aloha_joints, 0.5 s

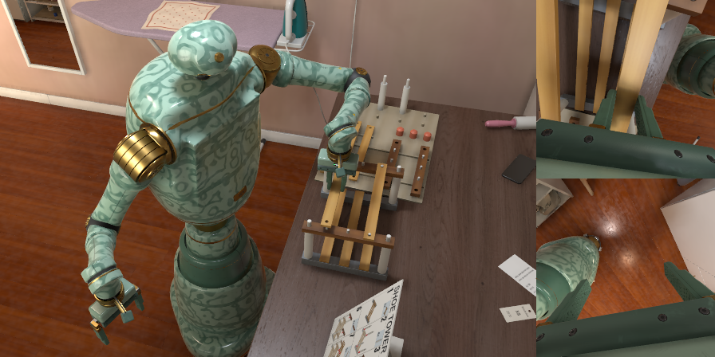R joints -24 12 56 133 141 164 75, 139 -479 120, 0 0 -100, 0 -100 0, 110. L joints 69 48 -73 127 114 -120 46, 370 187 206, 1 0 -100, -94 -35 -1, 29. Torso joints 352. Base. Camera 888 -794 1305, -45 56 -70, 80 60 -3
[1.202, 0.845, -1.268, 2.215, 1.993, -2.098, 0.810, 0.26, -0.424, 0.201, 0.971, 2.322, 2.468, 2.864, 1.301, 1.00, 0.352, 0.000, 0.000, 0.000]

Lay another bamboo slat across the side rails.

[1.171, 0.843, -1.268, 2.194, 1.958, -2.082, 0.779, 0.17, -0.424, 0.201, 0.971, 2.322, 2.468, 2.864, 1.301, 1.00, 0.352, 0.000, 0.000, 0.000]
